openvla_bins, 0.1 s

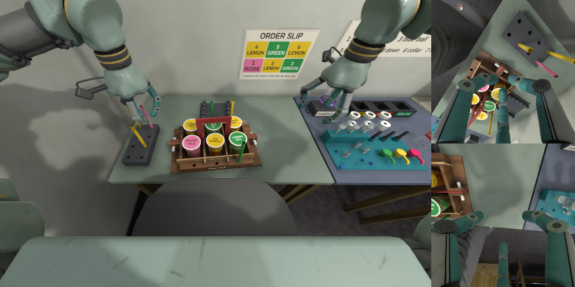R 319 -107 444, 0 59 81, 91 33 -24, 77, tips 0 -47 147, 40 23 147, -40 23 147. L -207 -83 427, 1 58 81, -94 -28 21, 22, tips 0 19 147, 17 -9 146, -17 -10 147. Base. Head 0 54. Camera 512, 0 -59 -81

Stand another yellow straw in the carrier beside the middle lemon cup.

128 128 128 128 128 128 138 128 128 128 128 128 128 128 128 128 115 129 133 128 127 127 40 128 128 128 128 128 128 128 128 128 128 128 128 128 128
